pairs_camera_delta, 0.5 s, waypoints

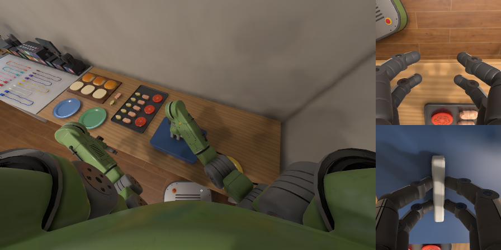R -55 60 764, -1 50 87, -38 80 -47, 9, tips 19 -12 146, 18 13 146, -18 13 146, -18 -12 146. L -452 158 708, 0 50 87, -92 -35 20, 48, tips 19 32 147, 18 -32 147, -18 -32 147, -18 32 146. Base. Head 0 60. Camera 818, 0 -49 -87

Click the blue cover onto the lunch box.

R: position x=+0 y=+5 z=+8 rotation rx=+0.0 ry=+0.3 rz=+0.0 grip=-9 thumb thumb_x=+0 thumb_y=+24 thumb_z=-14 index index_x=+0 index_y=-35 index_z=-21 middle middle_x=+0 middle_y=-35 middle_z=-21 ring ring_x=+0 ring_y=+34 ring_z=-20 | L: position x=+0 y=+0 z=+0 rotation rx=-0.1 ry=+0.0 rz=+0.0 grip=-1 thumb thumb_x=+0 thumb_y=-1 thumb_z=+0 index index_x=+0 index_y=+0 index_z=-1 middle middle_x=+0 middle_y=+0 middle_z=+0 ring ring_x=+0 ring_y=+0 ring_z=+0
